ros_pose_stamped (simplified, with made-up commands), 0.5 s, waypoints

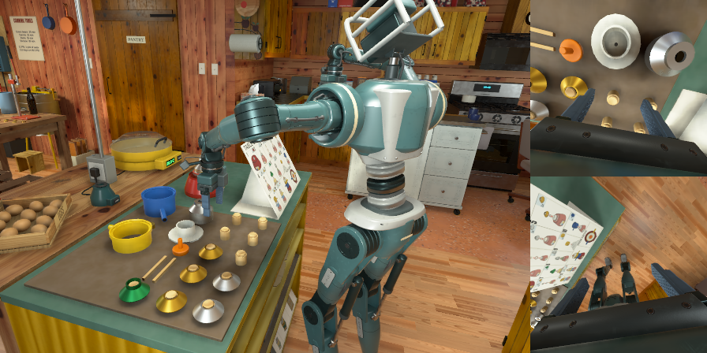R 395 -131 376, 0 0 -100, 0 -100 0, 110. L 236 503 114, 0 0 -100, 64 -77 0, 81. Base. Camera -599 882 566, 77 -53 -36, -56 -83 3
right_pose: {position: {x: 0.3955, y: -0.1308, z: 0.3757}, orientation: {x: -1.000, y: 0.000, z: 0.000, w: 0.000}}
right_gripper: {position: 0.1100}
left_pose: {position: {x: 0.2362, y: 0.5027, z: 0.1143}, orientation: {x: 0.941, y: 0.340, z: 0.002, w: 0.001}}
left_gripper: {position: 0.0807}
base: {forward: 0.0000, left: 0.0000, turn_left: 0.000}

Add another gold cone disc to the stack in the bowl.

right_pose: {position: {x: 0.3955, y: -0.1307, z: 0.3758}, orientation: {x: -1.000, y: 0.000, z: 0.000, w: 0.000}}
left_pose: {position: {x: 0.1341, y: 0.5591, z: 0.0647}, orientation: {x: 0.941, y: 0.340, z: 0.001, w: 0.000}}
base: {forward: -0.0001, left: 0.0000, turn_left: 0.000}
